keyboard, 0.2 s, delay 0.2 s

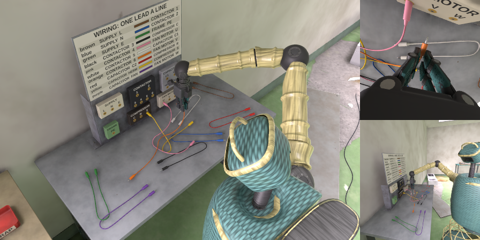R 9 1114 1184, -2 100 2, 74 0 67, 10. Base. Camera 1193, 0 72 70, 100 0 0

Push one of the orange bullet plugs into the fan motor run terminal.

> x5
